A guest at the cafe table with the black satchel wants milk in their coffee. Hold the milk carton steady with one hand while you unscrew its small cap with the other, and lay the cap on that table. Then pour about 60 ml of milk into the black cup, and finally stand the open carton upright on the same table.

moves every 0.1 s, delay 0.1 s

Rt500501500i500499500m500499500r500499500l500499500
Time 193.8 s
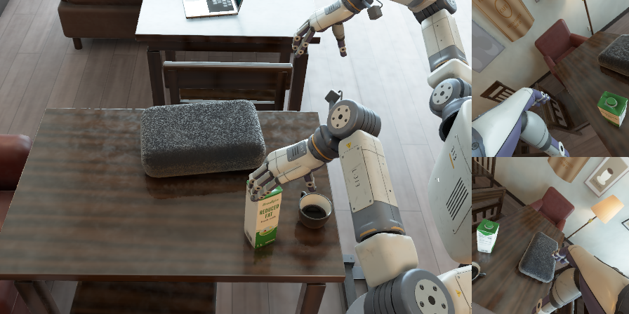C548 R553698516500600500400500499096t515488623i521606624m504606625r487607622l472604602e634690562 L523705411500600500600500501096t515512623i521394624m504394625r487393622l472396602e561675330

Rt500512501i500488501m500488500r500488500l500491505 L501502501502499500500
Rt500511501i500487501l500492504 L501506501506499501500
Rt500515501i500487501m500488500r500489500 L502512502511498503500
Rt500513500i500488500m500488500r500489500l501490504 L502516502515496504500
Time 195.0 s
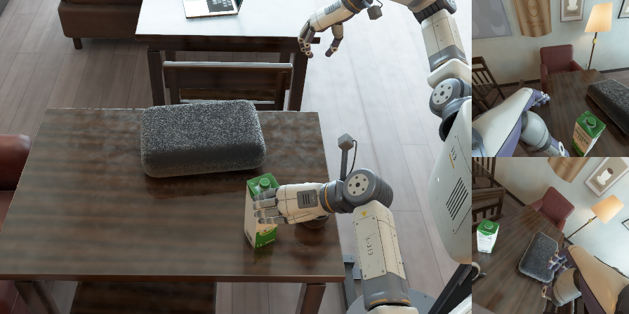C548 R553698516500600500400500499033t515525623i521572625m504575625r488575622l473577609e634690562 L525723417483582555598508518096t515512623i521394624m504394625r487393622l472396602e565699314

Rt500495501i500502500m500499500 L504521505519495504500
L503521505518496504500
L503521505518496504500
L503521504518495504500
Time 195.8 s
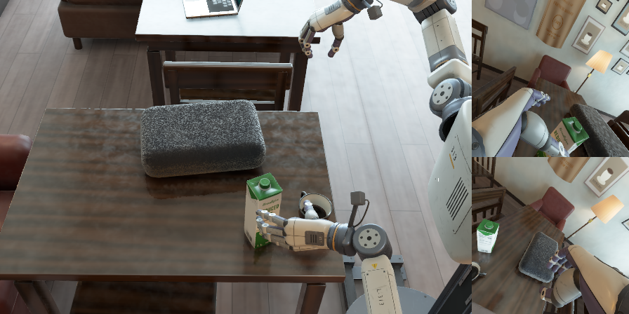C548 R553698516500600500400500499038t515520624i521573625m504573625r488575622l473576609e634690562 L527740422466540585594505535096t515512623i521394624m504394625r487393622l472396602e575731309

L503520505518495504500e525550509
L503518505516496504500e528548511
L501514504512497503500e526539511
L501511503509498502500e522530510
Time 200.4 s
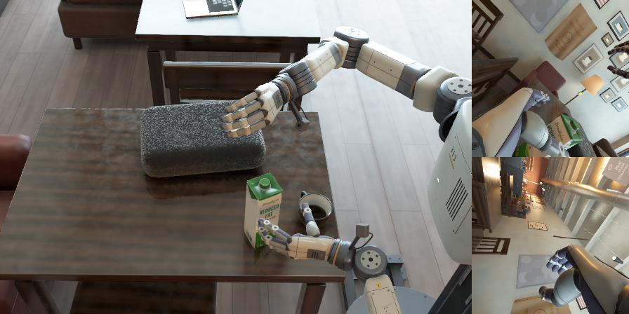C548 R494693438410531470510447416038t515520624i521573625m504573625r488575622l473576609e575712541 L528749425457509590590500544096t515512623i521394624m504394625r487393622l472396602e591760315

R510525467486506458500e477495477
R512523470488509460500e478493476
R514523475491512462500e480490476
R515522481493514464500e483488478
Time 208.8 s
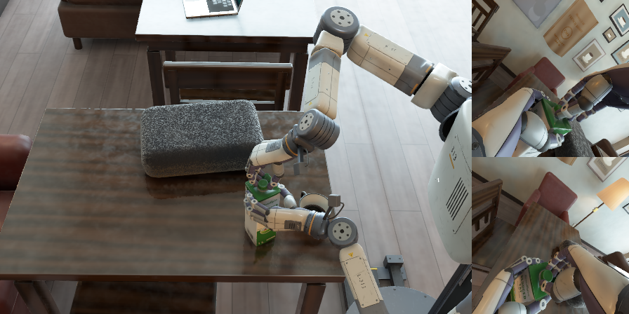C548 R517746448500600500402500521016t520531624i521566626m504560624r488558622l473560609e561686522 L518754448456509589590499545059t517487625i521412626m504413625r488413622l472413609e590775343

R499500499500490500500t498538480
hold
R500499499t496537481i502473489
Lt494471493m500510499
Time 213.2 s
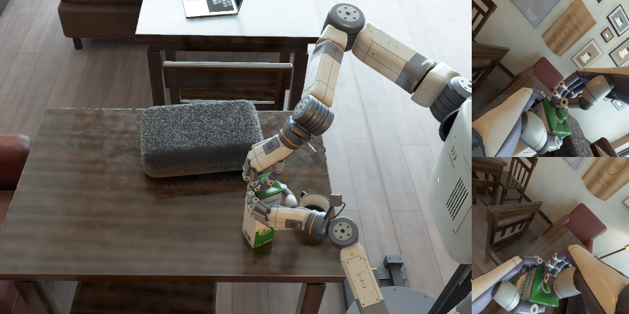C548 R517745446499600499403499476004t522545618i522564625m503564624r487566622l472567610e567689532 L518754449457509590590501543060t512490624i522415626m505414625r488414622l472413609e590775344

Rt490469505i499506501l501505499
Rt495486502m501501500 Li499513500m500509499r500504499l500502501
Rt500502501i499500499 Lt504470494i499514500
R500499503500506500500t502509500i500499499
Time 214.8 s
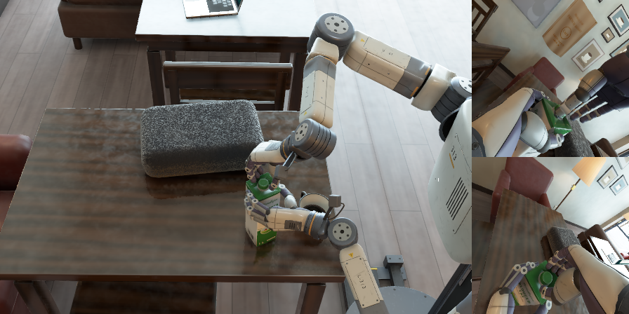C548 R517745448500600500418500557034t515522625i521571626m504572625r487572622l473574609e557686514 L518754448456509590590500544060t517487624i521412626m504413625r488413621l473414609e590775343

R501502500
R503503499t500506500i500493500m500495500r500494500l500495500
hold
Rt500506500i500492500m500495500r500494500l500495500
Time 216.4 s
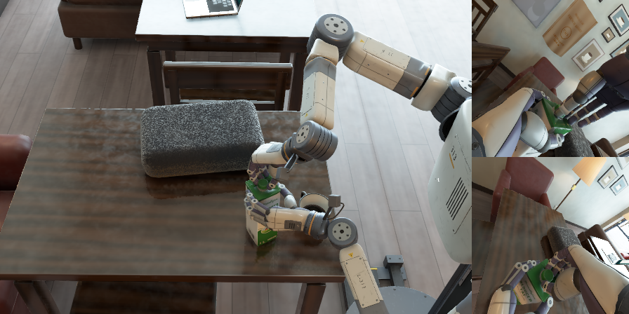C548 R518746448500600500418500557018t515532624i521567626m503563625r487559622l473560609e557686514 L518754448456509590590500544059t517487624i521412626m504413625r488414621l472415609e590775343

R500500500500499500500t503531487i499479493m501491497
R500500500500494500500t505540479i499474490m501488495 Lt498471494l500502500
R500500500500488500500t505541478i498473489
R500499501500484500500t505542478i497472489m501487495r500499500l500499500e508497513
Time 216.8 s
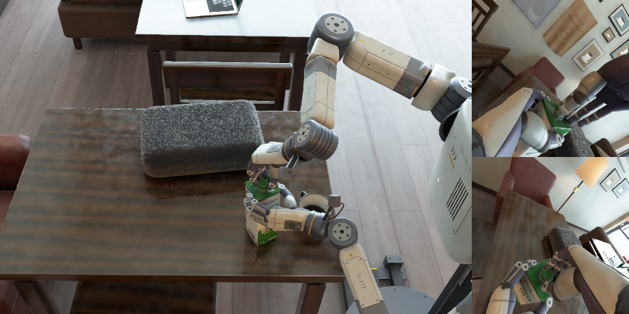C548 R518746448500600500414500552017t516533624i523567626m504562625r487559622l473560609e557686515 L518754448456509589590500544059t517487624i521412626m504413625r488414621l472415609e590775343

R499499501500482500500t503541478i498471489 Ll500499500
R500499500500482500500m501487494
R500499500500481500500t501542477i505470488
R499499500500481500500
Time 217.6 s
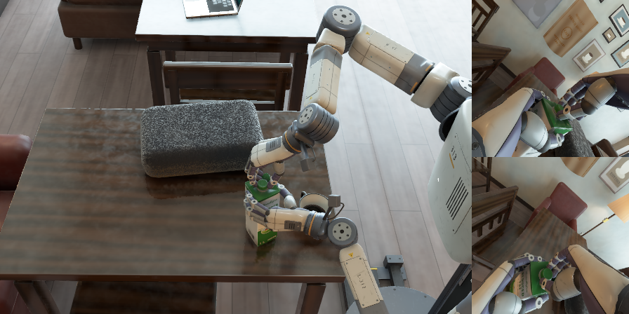C548 R518746448500600500400500508015t521534624i519568626m503560624r487558622l473559609e564688527 L518754448456509589590500545059t517487624i521412626m504413625r488414621l472414610e590775343

hold
R500499499500499500500 Lt497471494
R500499499500496500500t494540478
R500499498500494500500
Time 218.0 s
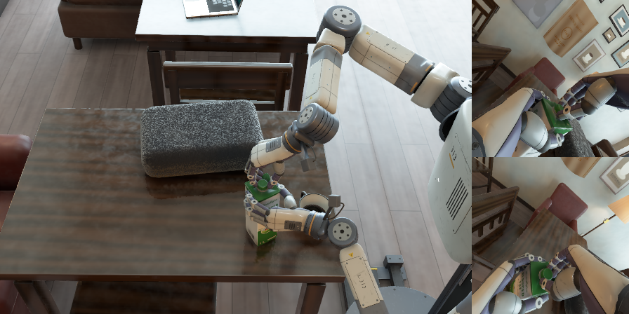C548 R517746448500600500400500507015t521534624i518568626m503559624r487558622l473559609e564688527 L518754448455509589589500545059t517487624i521412626m504413625r488414621l472414610e590775343

R500499498500493500500t492540477
R500499497499493500500
R500499498499495500500
Rt491540478i502467486e502496501
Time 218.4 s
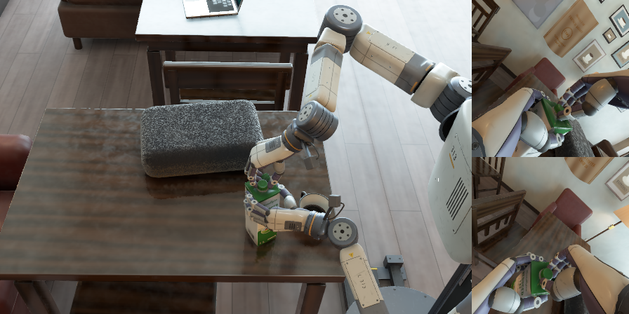C548 R517746448500600500400500499014t521534624i518568626m503559624r487558622l473559609e565689529 L517754448455509589589500545059t517487625i521412626m504413625r488414621l472414610e590775343

hold
Lt496471493l501500500
hold
R500499498500496500500
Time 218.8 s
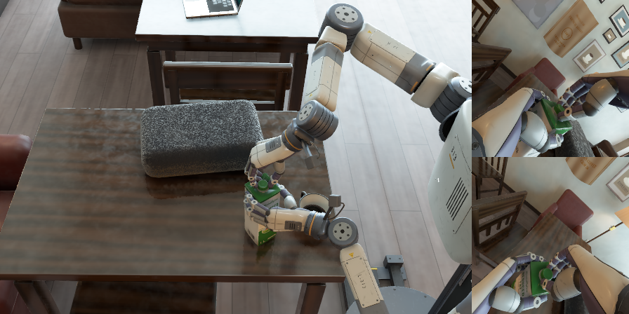C548 R518746448500600500400500498015t518534624i519568626m503559624r487558622l473559609e565688529 L517754448455509589589500545060t514487624i521411626m504412625r488413621l473414610e590775344

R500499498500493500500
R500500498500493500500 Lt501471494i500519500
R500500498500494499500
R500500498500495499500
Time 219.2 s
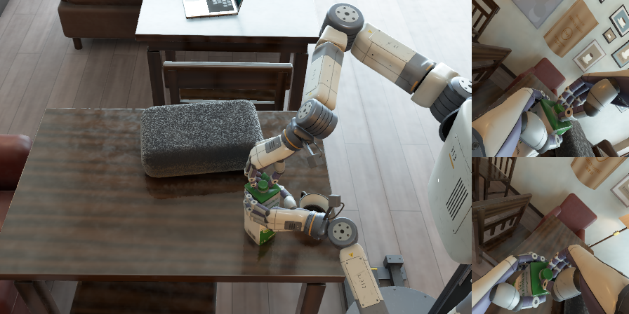C548 R518746448500600500400500491015t518534624i519568626m503560624r487558622l473559609e566688530 L517754448455509589589500545061t513487624i521410626m504411625r488413621l473414610e590775344

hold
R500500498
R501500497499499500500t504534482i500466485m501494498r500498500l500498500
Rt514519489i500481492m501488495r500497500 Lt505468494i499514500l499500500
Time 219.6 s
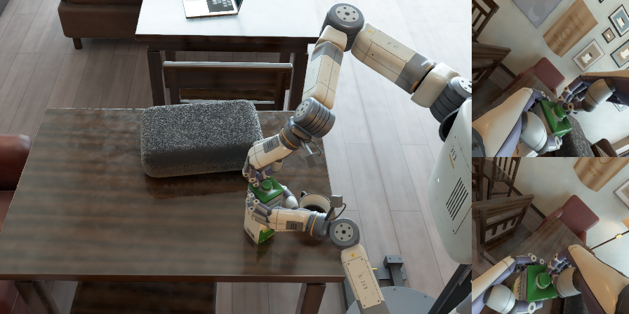C548 R517746448500600501401500488000t506558613i520555623m503562625r487558622l473559609e566688530 L519754448456509589590500544061t511490624i522414626m505414625r488415621l473414610e590775343

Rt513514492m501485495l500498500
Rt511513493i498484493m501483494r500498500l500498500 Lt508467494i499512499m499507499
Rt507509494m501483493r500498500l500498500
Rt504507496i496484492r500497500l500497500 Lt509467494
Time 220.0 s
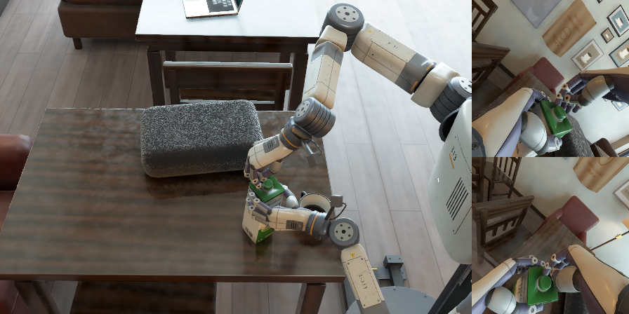C548 R517745447499600500401499488000t515567610i522553623m504553623r487555622l473557609e566688530 L519754448456508590590500544061t511490624i522414626m505414625r488415621l472414610e590775343

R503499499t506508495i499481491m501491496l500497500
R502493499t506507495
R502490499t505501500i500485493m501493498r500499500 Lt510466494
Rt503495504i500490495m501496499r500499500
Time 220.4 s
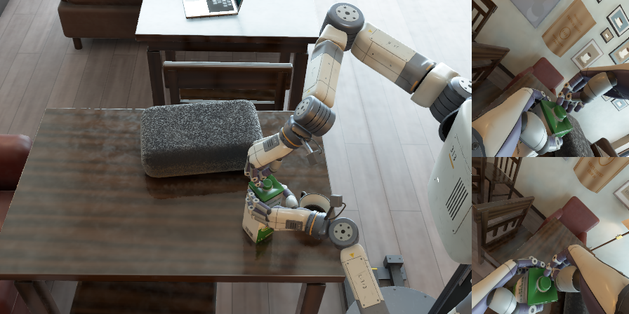C548 R516743447499600500401499487000t514567611i521551623m503553623r487552622l473554609e566688530 L518754448456509590590501544061t513490624i522413626m504414625r488415621l472414610e590775343

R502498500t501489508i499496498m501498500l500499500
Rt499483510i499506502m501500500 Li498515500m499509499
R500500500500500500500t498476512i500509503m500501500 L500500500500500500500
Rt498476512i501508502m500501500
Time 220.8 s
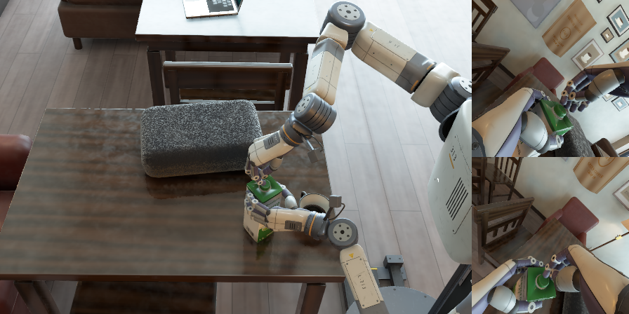C548 R517742447499600500401499487000t514564613i523549622m504555625r487551622l473553609e567687530 L518755448456509589590501544061t515488624i521412626m504413625r488415621l472414610e590775343

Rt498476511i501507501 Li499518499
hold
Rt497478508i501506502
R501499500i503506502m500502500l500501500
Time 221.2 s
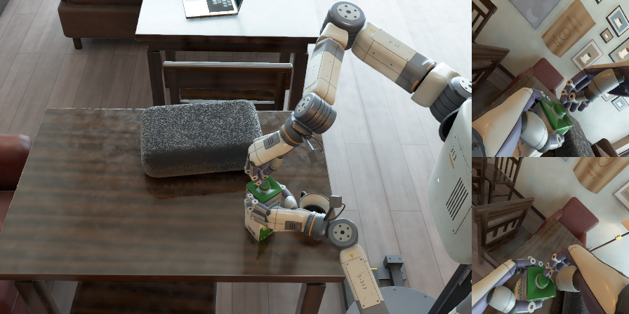C548 R517742447499600500401499487000t514561616i523552622m503554625r487551622l473553609e567687530 L518755448456509589590502544061t517488625i521411626m503413625r488415621l472414610e590775343

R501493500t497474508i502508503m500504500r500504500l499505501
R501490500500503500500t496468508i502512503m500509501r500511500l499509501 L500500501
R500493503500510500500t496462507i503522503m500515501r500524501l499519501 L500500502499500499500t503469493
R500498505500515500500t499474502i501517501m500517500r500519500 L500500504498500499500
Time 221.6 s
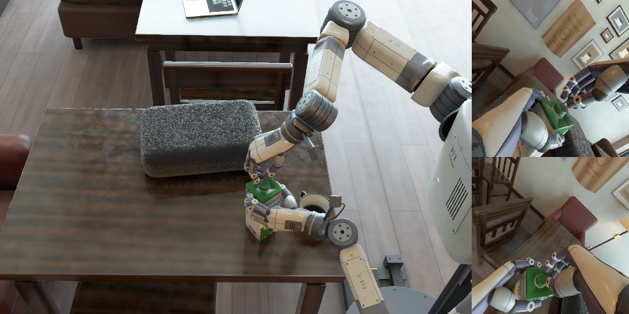C548 R517740447499600500400499491009t512537623i525561625m503560625r487558622l472559610e567686530 L518755448456509589590501544061t517488625i520411626m503413625r488415621l472414610e590775343

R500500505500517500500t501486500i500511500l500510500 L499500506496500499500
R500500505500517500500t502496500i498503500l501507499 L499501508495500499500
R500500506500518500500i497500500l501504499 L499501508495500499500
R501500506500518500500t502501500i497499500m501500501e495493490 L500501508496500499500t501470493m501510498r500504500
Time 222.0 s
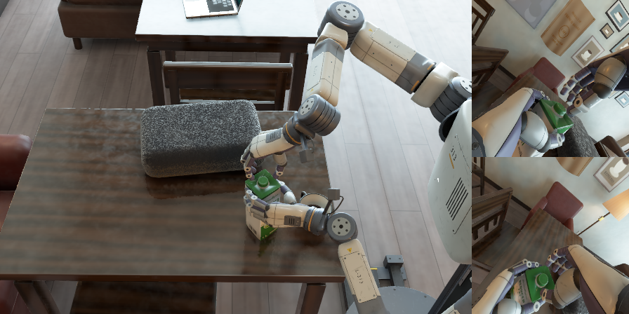C548 R517740450499600500401499516041t512518624i525575625m503574625r487574622l472574610e565685527 L518755451456515589590503544061t518487624i520411626m503413625r488415621l472414610e588774346

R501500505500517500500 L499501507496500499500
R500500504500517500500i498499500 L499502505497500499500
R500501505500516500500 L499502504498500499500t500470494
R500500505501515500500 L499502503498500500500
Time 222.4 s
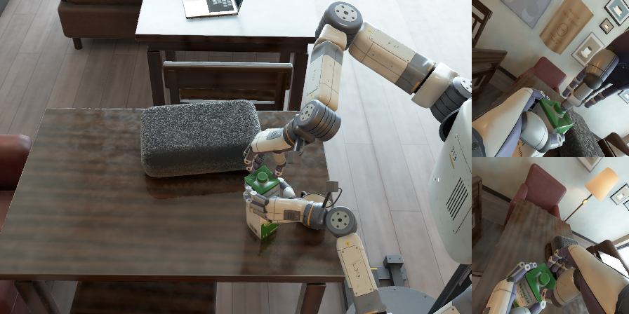C548 R517739452499600499409499541040t514519624i522574625m504574626r487574622l473576609e563683523 L517755454456519588590504544061t519487624i520411626m504413625r488416622l472414610e585773348

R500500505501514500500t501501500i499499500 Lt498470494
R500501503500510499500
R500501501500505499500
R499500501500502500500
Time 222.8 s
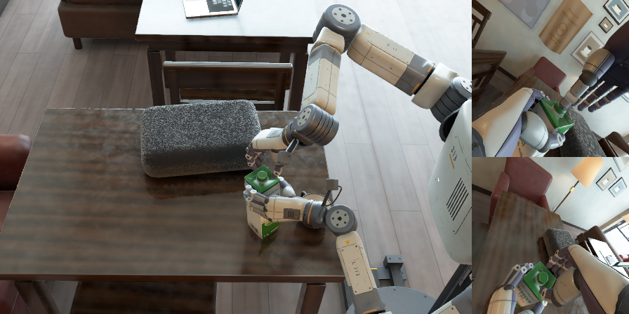C548 R517740454500600500417500556039t514520624i521573625m504574626r487574622l473576609e561683520 L517755455457520588590505543061t519487624i520411626m504413625r488416622l472414610e584773349

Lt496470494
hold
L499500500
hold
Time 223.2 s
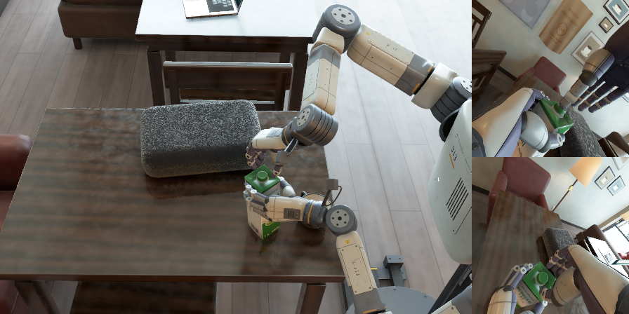C548 R517739454499600500418499557039t515520624i521573625m504574626r487574622l473576609e560683519 L517755455457520588590505543061t519488624i520411626m504413625r487416622l472414610e584773349

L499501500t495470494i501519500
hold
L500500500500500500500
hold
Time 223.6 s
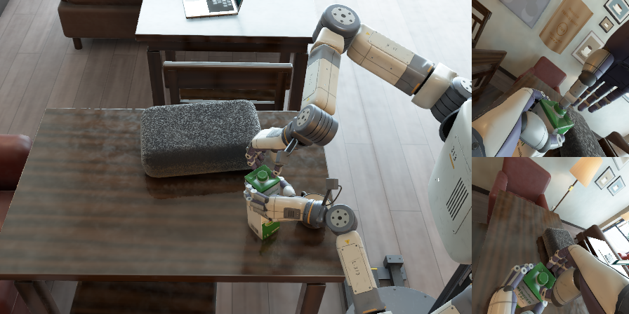C548 R517739454499600500418499557039t515520624i521573625m504574626r487574622l473576609e560683519 L518755455457521588590505543061t518488625i521411626m504413625r487416622l472414610e584773349

hold
hold
R503499501500492500500 Lt496475495i500514499m501507499
R506498502500484500500 Lt498490499i500505500m500503500r500501500
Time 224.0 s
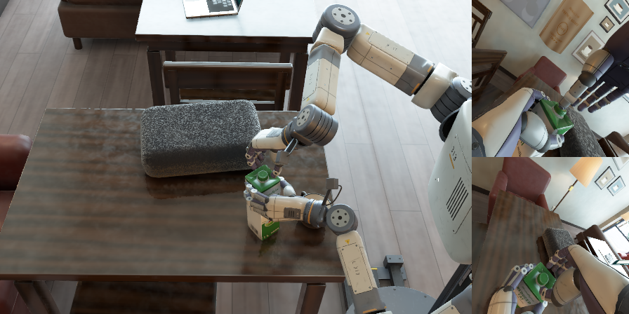C548 R517739454499600500417499556039t515520624i521573625m504574626r487574622l473576609e560683519 L518755455457521588590504543061t517488625i521411626m504413625r487416622l472414610e584773349

R508499502500481500500 Lt500501500i500499500m500499500r500499500l500499500
R508501502500480500500 Lt500503500i500497500m500497500r500497500l500498500
R504501501500470499500 L500502500501500500500t500504500i500495501m500495500r500495500l500496499
R501501501500460499500e525509533 L501502499502500500500t499519499i500488499m500484500r500484500l500488495
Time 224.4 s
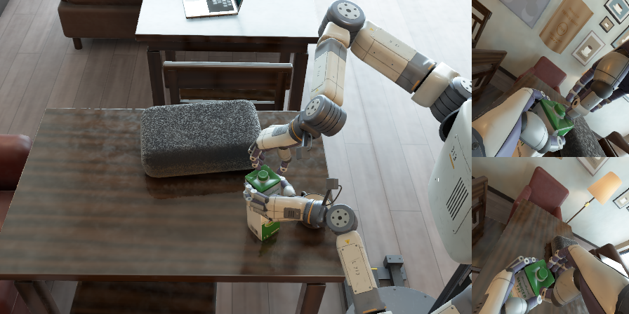C548 R521739454500600500404500528039t515520624i521573625m504574626r487574622l473576609e565684527 L518755455457521588590505543067t517492624i521409626m504411625r487414622l472412610e584773349

R500500501500455500500 L502500499503500501500t499524497m500484500
R500499501499454500500 L503499499504500501500t498522495i500491498m500490500r500489500l500490496
R500500500499454500500e522513523 L504499499505501500500t499512495i500496499r500494500l500493497
R499500500499455500500 L504499499505501500500t499504498i500499500l499493497
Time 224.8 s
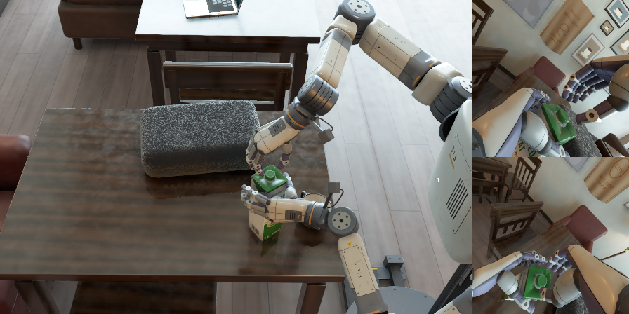C548 R521739455500600501407500463039t515520624i521573625m504574626r487574622l473576609e575689540 L519755454457516589590503543096t515516621i521396625m504396625r487398622l473403606e587775349

R499500500500456500500 L503499499504500500500t500495502
R499500500499457500500 L503500500503500500500t500492504
R499500500499457500500 L503499500503500500500
R499500500500457500500e488511492 L502499500503500500500
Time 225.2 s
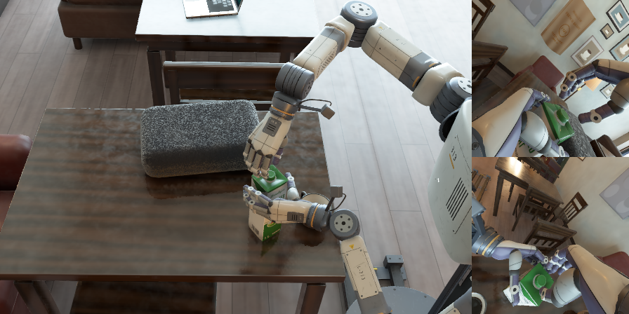C548 R521739455500600500448500414039t515520624i521573625m504574626r487574622l473576609e578694544 L520755454457511590590501543096t515513623i521396625m504396625r487395622l472399604e589776349

R500500499500467501500 L501500500
R500500499499485501500
R501500500500496500500
R501500501
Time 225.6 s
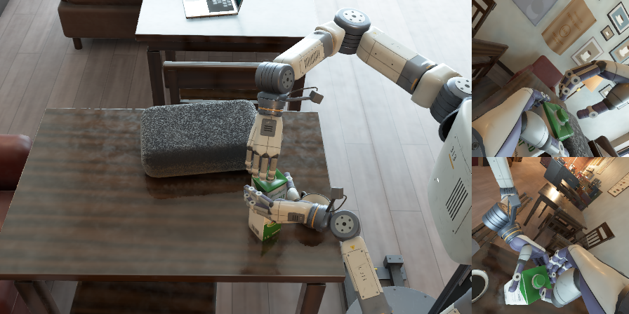C548 R520739454499600499484499401039t515520624i521573625m504574626r487574622l473576609e575698541 L520755454457509590590500543096t515511624i521396625m504396625r487395622l472399604e590777349

hold
Lt500499500m500501500l500501501
R500502500 L501500500t500496501i500501500r500504500
R501504501 L502500501500498500500t500485503i500508502m500505500r500506500l500502501
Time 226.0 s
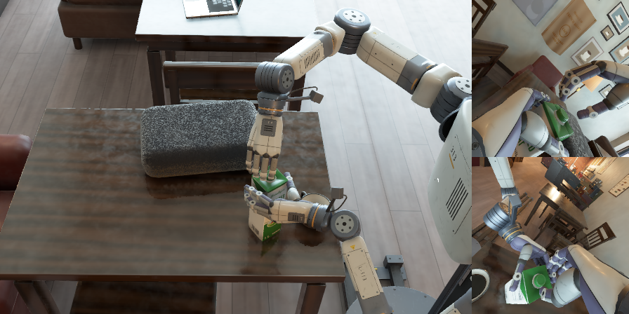C548 R521739455500600500484500401039t515520624i521573625m504574626r487574622l473576609e574698541 L520755454457509590590500543096t515510624i521396625m504396625r487395622l472399604e590777349

R501507502 L503500502500497500500t500495500i500505500m500505500r500504500
R501509502 L503499502500496500500t500494501i500503501m500502500r500504500l500502501
R501510501 L503499502500496500500t500489501i500504501m500502500r500503500l500502501
R501509501 L503500502500497500500t501475500i500513501m500507500r500505500l500504502
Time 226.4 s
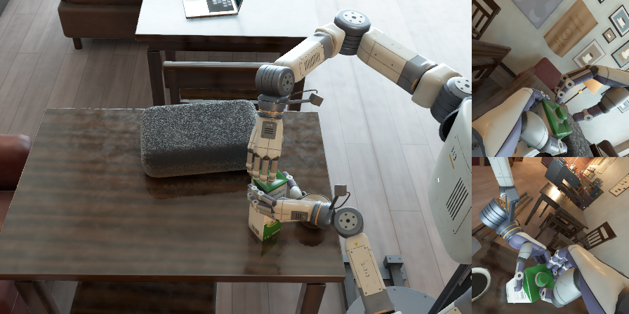C548 R521742455500600500484500401039t515520624i521573625m504574626r487574622l473576609e575699541 L522754455453509588588500547085t515501625i521402626m504401625r487402622l472401605e592778351

R501508501 Lt500501499i500501499m500505500r500504500l500502501
R501506501500501500500 Lt500512498i500497498m500505500r500504500l500503501
Li500492498m500505500r500504500l500504502
R500501500 Li500494499r500504500l500503501
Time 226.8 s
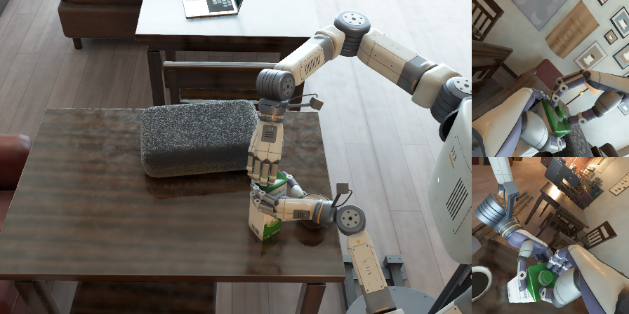C548 R521745456500600500483500401039t515520624i521573625m504574626r487574622l473576609e575700542 L522754455451509587587500549078t515499625i521405626m504407625r487407622l473405607e593779353

Li500496500m500505500r500504500l500508502
Lm500505500r500505500l500509501
Lt500497501i500503501m500501500r500501500l500504501
Lt500484502i500510502m500503500l500496500
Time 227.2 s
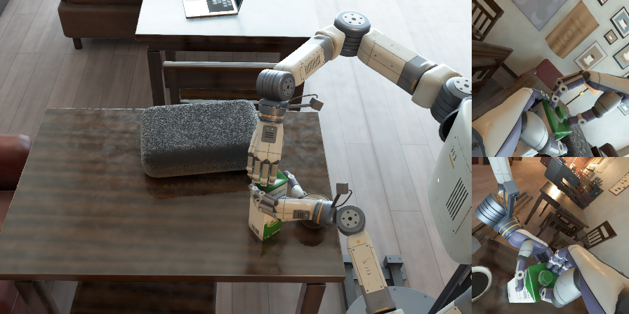C548 R521746456500600500483500401039t515520624i521573625m504574626r487574622l473576609e575700542 L522754455451509587587500549082t515503624i521400625m504412625r487412622l473414609e593779353

Lt501472500i500516502m500505499r500499500
Lt501468498i499517501m500508499
Lt501477497m500509499r500505500
Lt501478496i500513499m501514498l500503501
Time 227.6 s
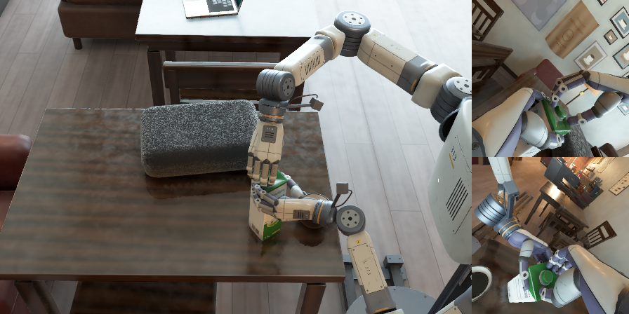C548 R521746456500600500483500401039t515520624i521573625m504574626r487574622l473576609e576700542 L522754455451509587587500549062t515488626i521411627m504411625r487411622l473409609e593779353

Li500513499m501515498r500506500
Lt501477496i500513499m501515498r500506500l500504500
Lt501473495i500513499m500515498l500505500
hold
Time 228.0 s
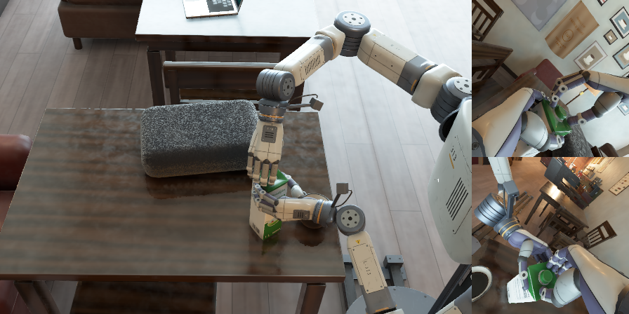C548 R521746456500600500483500401039t515520624i521573625m504574626r487574622l473576609e576700542 L522754455451509587587500549060t516489625i521414626m504414625r487414622l473414610e593779353

hold
Rt500501500i500499500m500498500r500498500l500499500
R501500501t501504500i500498500l500498500 Lt500471495r501504499
Rt501512498i500494499m500496499r500494500l500494500
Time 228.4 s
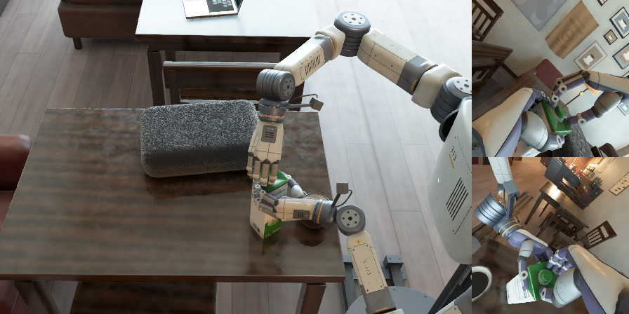C548 R521746456500600500483500401037t515520624i521573625m504573626r487573622l473576609e576700542 L522754455451509587587500549060t516489625i521414626m504415625r487415622l473416609e593779353

R501500501t500505500i500495500m500494500r500494500
Rt500503500i500496500r500494500l500495500
Rt500501501i500502500m500495500r500494500l500495500
Rt500503500i500502500m500494500r500494500l500495500
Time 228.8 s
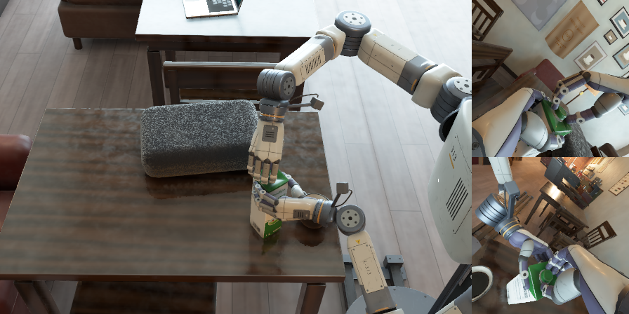C548 R522745456500600500483500401026t515527624i521569625m504567626r487566622l473569609e576700542 L522754455451509587587500549060t516489625i521414626m504415625r488415621l473416609e593779353

Rm500494500r500494500l500495500
Rt500504500m500500499r500494500l500495500
Rm500501499r500494500l500495500
Rt500504499i500497500m500496499r500501500l500499500
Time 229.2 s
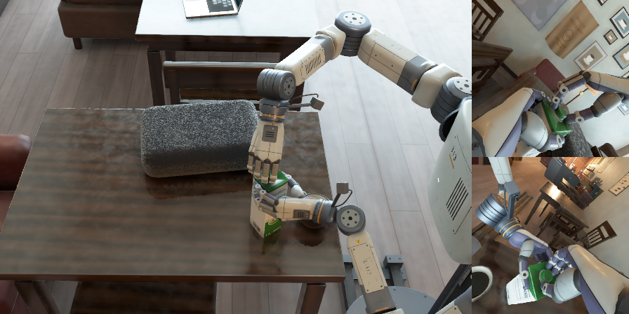C548 R522745456500600500483500401023t515530624i521571625m504565626r487559622l473563609e576701542 L522754455451509587587500549060t516489625i521414626m504415625r488415621l473416609e593779353

Rt501514495i500492498m500491498 Lt498471495m501513498r500504500l500501500
Rt502517494i500490498m500490497
hold
Rt501517495i499491498m501491497
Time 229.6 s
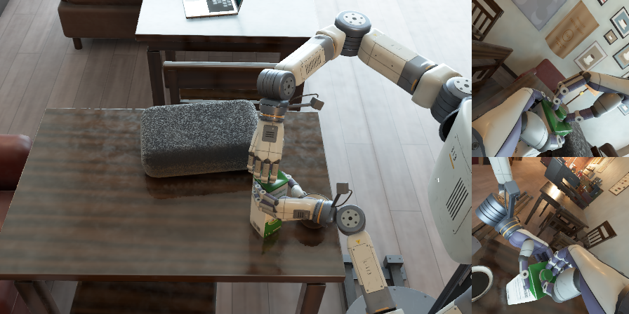C548 R522746456500600500483500401019t516532624i522569625m504564626r487561622l473563609e576701542 L522754455451509587587500549060t516490625i521414626m504415625r488415621l473416609e593779353

Rr500499500l500499500
hold
Ri499490498
hold
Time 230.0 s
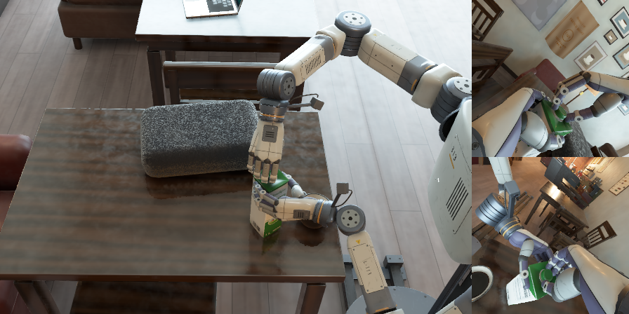C548 R522746456500600500483500401019t515532624i521569625m504564626r487560622l473562609e576701542 L522754455451509587587500549060t516490625i521414626m504415625r488415621l473416609e593779353

R500500500500499499500t502520492i499488497m500490496
R501500500500494500500t503528488i499484495m500488495 Lt497471495
R501500499500488500500t503529487m501487495e495501496
R501500499500484500500t503529487i500482494m501486495r500499500l500499500 Le498499499
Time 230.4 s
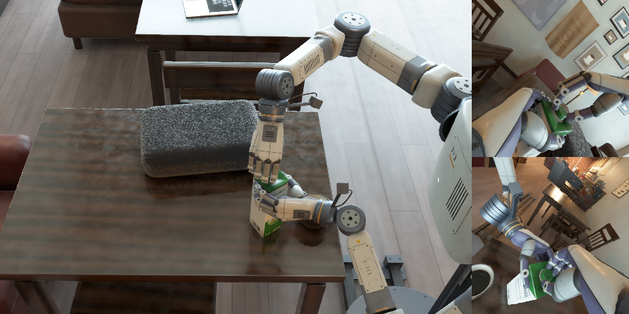C548 R522746456500600500489500401017t515533623i521569625m503563626r487560622l473562609e575701542 L522754455452509587587500549060t516490625i521415626m504415625r488415621l473417609e593779353

R501500499500482500500t504533484i500479493m502486494
R502500500500481499500t504537481i500477492m501485494e490502491
R502500500500481499500t503540477i499474490m501485493 Le499499500
R502500500500481500500e489501489
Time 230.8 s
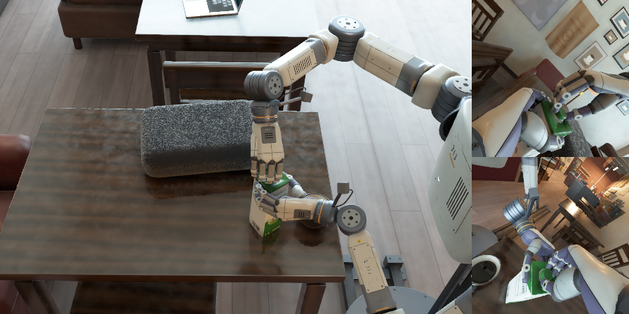C548 R522746456500600500515500401016t519534623i522569625m503561625r487559622l473561609e572702538 L522754455451509587587500549060t515491625i521415626m504416625r488416621l473417609e593779353

R502499499500482500500m502487494
R502499499500489499500t500539478 L498501500500500500500
R502499500
Rt497538479 L498501500
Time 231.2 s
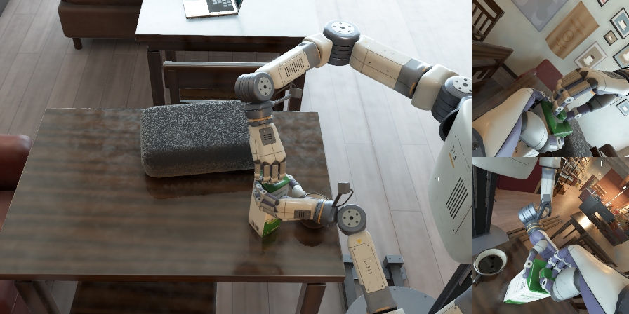C548 R522746456500600499534499406014t521535623i522569625m504560625r487559622l473561609e568703535 L523754455451509587587500549060t515491625i521416626m504416625r488416621l473417609e593779353

hold
R502499499501498500500
R503499499501496500500t496538479
R504500500500494500500
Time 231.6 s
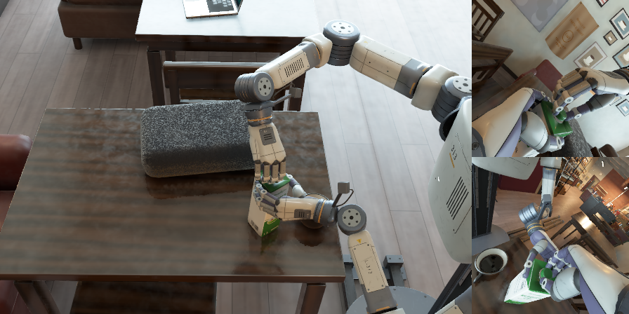C548 R522746456500600500535500406014t521535623i522569625m504560625r487559622l473561609e568703534 L523754455451509587587500549060t515491625i522416626m505416625r488416621l473417609e593779353

R504500500500492499500t495538479
R504500500500492499500
Rt494538479i499473490 Lt500469495i499508500
hold
